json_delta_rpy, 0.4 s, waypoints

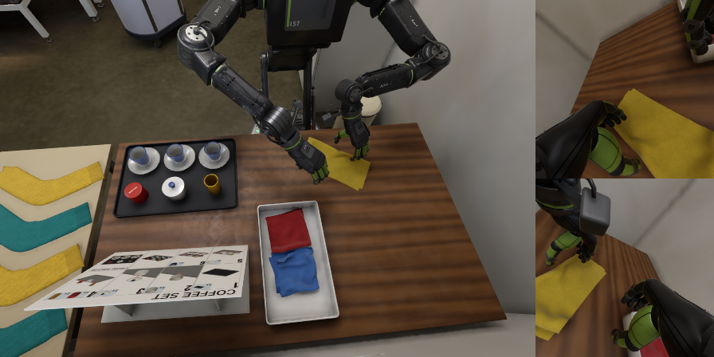R 587 -47 118, 4 6 -100, 52 85 8, 48, tips 15 16 125, 20 78 125, 4 79 125, -12 78 122, -27 80 109. L 483 111 60, -11 -7 -99, -80 -58 14, 71, tips 15 -4 124, 21 -90 126, 4 -90 125, -12 -91 121, -28 -93 108. Base. Camera 944 -220 802, -44 5 -90, 9 100 1

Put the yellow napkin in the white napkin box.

{"right": {"position": {"x": 0.3, "y": -0.2, "z": -0.3}, "grip": 0.43, "thumb": {"thumb_x": -0.2, "thumb_y": 1.8, "thumb_z": -1.0}, "index": {"index_x": 0.2, "index_y": -2.4, "index_z": 0.0}, "middle": {"middle_x": 0.0, "middle_y": -2.7, "middle_z": 0.0}, "ring": {"ring_x": 0.0, "ring_y": -0.5, "ring_z": 0.0}, "little": {"little_x": 0.1, "little_y": -0.4, "little_z": 0.0}}, "left": {"position": {"x": -10.2, "y": -9.3, "z": -15.6}, "rotation": {"roll": 2.0, "pitch": -3.0, "yaw": 9.5}, "grip": 0.73, "thumb": {"thumb_x": 0.0, "thumb_y": 0.3, "thumb_z": 1.0}, "index": {"index_x": 0.0, "index_y": 1.0, "index_z": 0.0}, "middle": {"middle_x": 0.0, "middle_y": 0.2, "middle_z": 0.0}, "ring": {"ring_x": 0.0, "ring_y": 0.4, "ring_z": 0.0}, "little": {"little_x": 0.1, "little_y": 0.7, "little_z": 0.5}}, "base": {"forward": 0.2, "left": -0.2, "turn_left": 0.0}}
